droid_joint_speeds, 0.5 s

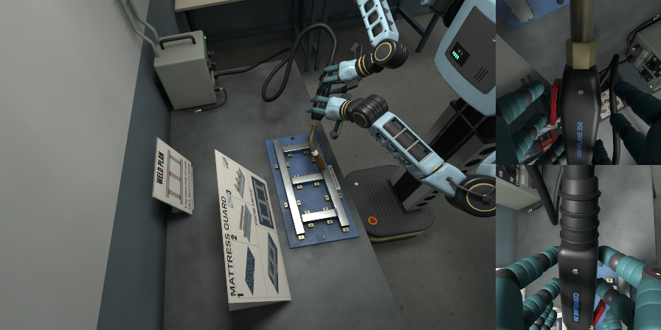R joints 110 23 -111 117 -111 101 101, 472 -132 1077, 52 -46 -72, -81 -1 -59, 29, tips 18 -21 131, 19 24 131, -19 22 130, -19 -23 131. L joints 49 28 -56 103 -112 56 37, 503 -65 1035, 25 -75 -61, 86 -11 49, 65, tips 19 41 131, 19 -41 131, -19 -41 131, -19 41 131. Torso joints 764. Base. Camera 784 523 1668, 0 -54 -84, -99 14 -9

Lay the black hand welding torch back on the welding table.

[0.00, 0.00, 0.00, 0.00, 0.00, 0.00, 0.00, 0.87, 0.000, 0.000, 0.000, 0.000, 0.000, 0.000, 0.000, 0.000, 0.000, 0.000, 0.000, 0.000, 0.00, 0.00, 0.00, 0.00, 0.00, 0.00, 0.00, 0.41, 0.000, 0.000, 0.000, 0.000, 0.000, 0.000, 0.000, 0.000, 0.000, 0.000, 0.000, 0.000, 0.000, 0.000, 0.000, 0.000]
